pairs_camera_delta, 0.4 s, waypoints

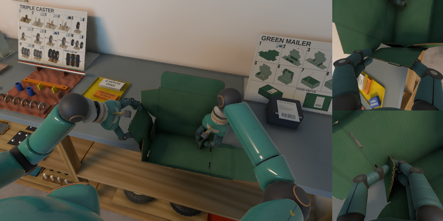R 147 121 834, -17 65 74, -77 -55 31, 0, tips 0 -4 142, 12 12 147, -12 7 145. L -106 32 752, 52 17 84, -10 99 -14, 75, tips 0 49 145, 12 -43 147, -12 -43 147. Base. Camera 1551, 2 -73 -68

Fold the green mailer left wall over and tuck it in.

R: position x=-8 y=+17 z=+10 rotation rx=-1.8 ry=-1.1 rz=-0.4 thumb thumb_x=+0 thumb_y=+24 thumb_z=-15 index index_x=+0 index_y=-28 index_z=-14 middle middle_x=+0 middle_y=-22 middle_z=-11 | L: position x=+3 y=+59 z=+8 rotation rx=-5.0 ry=+4.7 rz=-3.7 grip=-10 thumb thumb_x=+0 thumb_y=-7 thumb_z=+1 index index_x=+0 index_y=+3 index_z=+0 middle middle_x=+0 middle_y=+2 middle_z=+0 | base forward=+0 left=+0 turn_left=+0.0
